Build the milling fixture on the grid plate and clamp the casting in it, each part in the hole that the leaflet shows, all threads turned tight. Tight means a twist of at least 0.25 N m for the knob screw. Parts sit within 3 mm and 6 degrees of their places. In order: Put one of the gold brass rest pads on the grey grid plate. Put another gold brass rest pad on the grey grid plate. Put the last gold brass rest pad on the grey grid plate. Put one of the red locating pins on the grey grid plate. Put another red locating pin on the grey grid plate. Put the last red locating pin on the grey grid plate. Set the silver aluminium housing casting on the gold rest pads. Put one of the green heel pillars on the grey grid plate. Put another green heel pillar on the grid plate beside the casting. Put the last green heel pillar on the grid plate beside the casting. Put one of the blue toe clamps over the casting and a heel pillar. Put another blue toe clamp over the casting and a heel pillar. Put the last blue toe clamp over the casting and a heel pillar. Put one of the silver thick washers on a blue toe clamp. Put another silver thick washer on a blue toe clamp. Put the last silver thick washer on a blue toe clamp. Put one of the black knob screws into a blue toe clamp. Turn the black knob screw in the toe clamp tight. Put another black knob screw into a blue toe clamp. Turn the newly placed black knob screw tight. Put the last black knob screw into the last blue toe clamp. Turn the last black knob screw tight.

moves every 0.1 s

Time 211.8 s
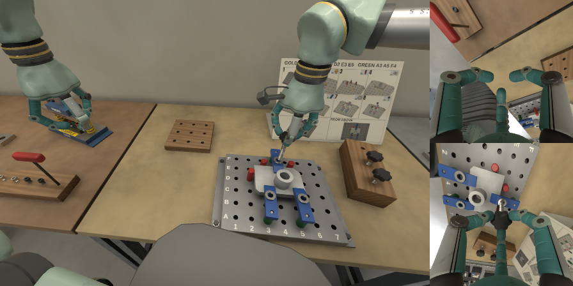C544 R546575335500600500535500594031t500476646i520512646m480512646e598514287 L417566332500600500506500600030t500523633i520488632m480488632e370537289 E515543

R501499499
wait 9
R501499499
hold
hold
hold
hold
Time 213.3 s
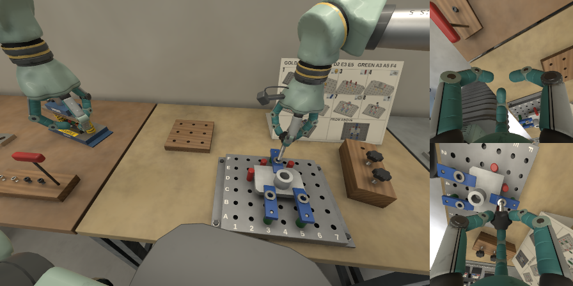C544 R546575335500600500535500593031t500476646i520512646m480512646e598514287 L417566332500600500506500600030t500523633i520488632m480488632e370537289 E515543

hold
R500501499
R500505499
R500508499
R501510499500500499500
R501513499i485492493
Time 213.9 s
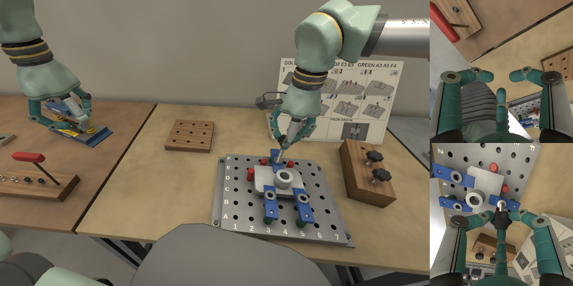C544 R546578335501600500535500593031t500476646i520512646m480512646e598516288 L417566332500600500506500600030t500523633i520488632m480488632e370537289 E515543

R500517499
R500520498
R501520498
R501518498
R501515499
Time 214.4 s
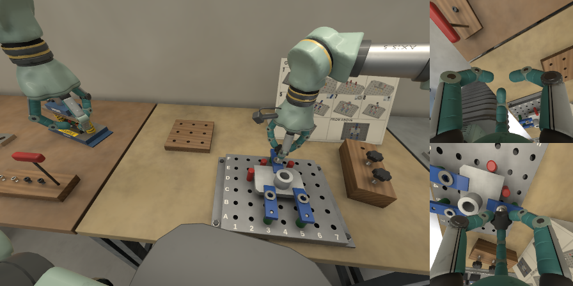C544 R546588335501600500536500593031t500477646i520512646m480512646e599521290 L417566332500600500506500600030t500523633i520488632m480488632e370537289 E515543

R501512498
R501507499
R501503498
hold
hold
R500500499500505500500t500515494i482490491m518489491
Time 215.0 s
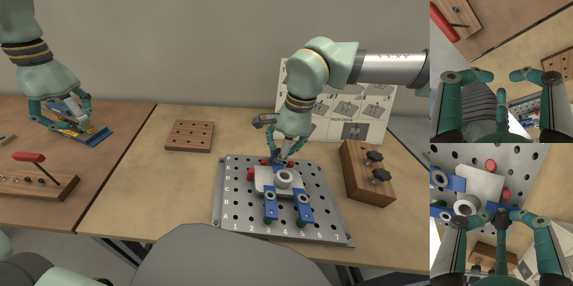C544 R546590335501600500535500593031t500477646i520512646m480512646e600523291 L417566332500600500506500600030t500523633i520488632m480488632e370537289 E515543

R501499498500512501500t500521490i474485485m526485485
R501499498500518501500t500522489i473485483m527484483
R501499499501525501500i474485484m526484484
R500499499501538500500t500520490
R500499499501550500500m525484485
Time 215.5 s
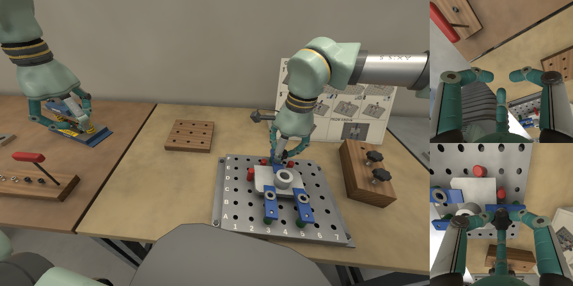C544 R546591335500600500564500577030t500478646i520512646m480512646e601524291 L417566332500600500506500600030t500523633i520488632m480488632e370537289 E515543

R500499499500558500500
R501499499500561500500
R501499498500562500500
R501499498501562500500i475486485
R500499498501562500500
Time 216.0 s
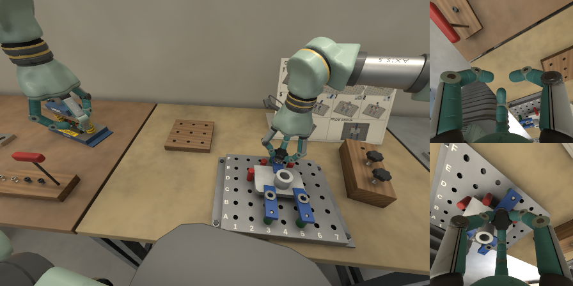C544 R546591335500600500600500491030t500478646i520512646m480512646e601526291 L417566332500600500506500600030t500523633i520488632m480488632e370537289 E515543

R501499498501561500500
R501499498500561500500
R500499498500562500500e501513504
R500499498500562500500
R500499498500562500500
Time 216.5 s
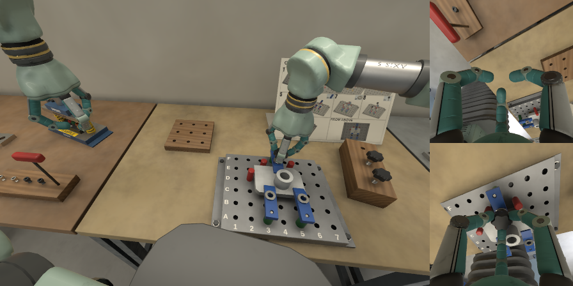C544 R546591335500600500547500412030t500477646i520512646m481512646e602531292 L417566332500600500506500600030t500523633i520488632m480488632e370537289 E515543

R500499498500561500500
R500499498500562500500i474487485m523484485
R500499498501562500500
R500499498500562499500
R500499498500561500500
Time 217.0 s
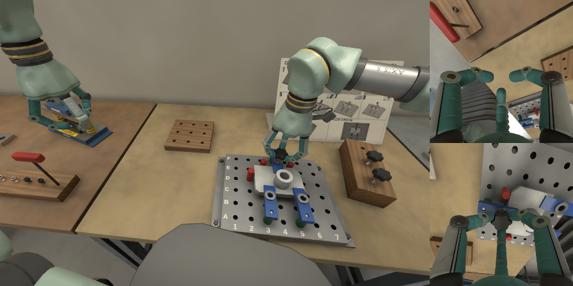C544 R546591335500600500452500412030t500477646i520512646m480512646e603535293 L417566332500600500506500600030t500523633i520488632m480488632e370537289 E515543

R500499498500561500500
R500499498501561500500
R500499498500561500500
R499499498500562500500
R500499498500562500500
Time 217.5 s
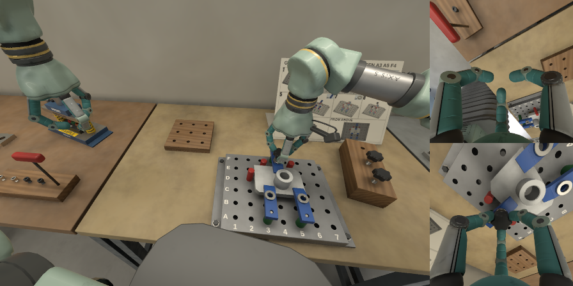C544 R546591335500600500402500481030t500477646i520512646m480511646e603540294 L417566332500600500506500600030t500523633i520488632m480488632e370537289 E515543

R500499498500562500500
R500499498500560500500
R499499499500555500500m525485485
R500499499500546500500
R500499499500529500500
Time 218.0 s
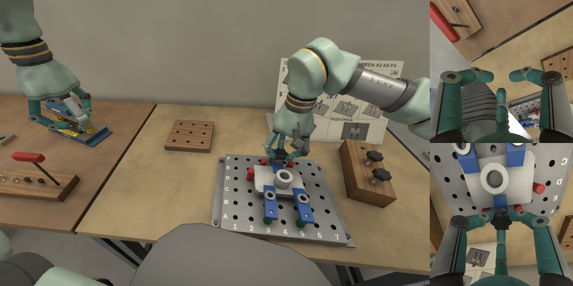C544 R546591335500600500432500573030t500477646i519512646m480511646e602545296 L417566332500600500506500600030t500523633i520488632m480488632e370537289 E515543

hold
hold
hold
Rt500516493i480489490m520489490
R500499498500496500500t500505498i493496497m507496497
R500499498500483500500t500499500i501500500m499500500e500501500
